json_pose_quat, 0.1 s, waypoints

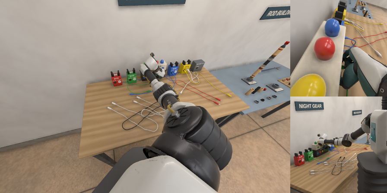R 419 -729 41, 34 -19 -92, -71 -69 -12, 9, tips 14 30 106, 18 63 108, 7 44 64, -10 43 57, -22 41 52. Base. Head -51 49. Camera 51 -68 627, 40 -51 -76, -78 -62 1
{"arm": {"position": [0.419, -0.729, 0.041], "rotation": [0.020, 0.899, -0.390, 0.197], "gripper": 0.009, "thumb": [0.014, 0.030, 0.106], "index": [0.018, 0.063, 0.108], "middle": [0.007, 0.044, 0.064], "ring": [-0.010, 0.043, 0.057], "little": [-0.022, 0.041, 0.052]}, "base": [0.000, 0.000, 0.000], "head": [-0.898, 0.849]}

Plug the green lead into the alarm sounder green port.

{"arm": {"position": [0.415, -0.716, 0.050], "rotation": [0.019, 0.899, -0.392, 0.194], "gripper": 0.013, "thumb": [0.017, 0.028, 0.106], "index": [0.017, 0.068, 0.107], "middle": [0.007, 0.044, 0.068], "ring": [-0.010, 0.041, 0.060], "little": [-0.022, 0.041, 0.054]}, "base": [-0.001, 0.000, -0.001], "head": [-0.893, 0.850]}
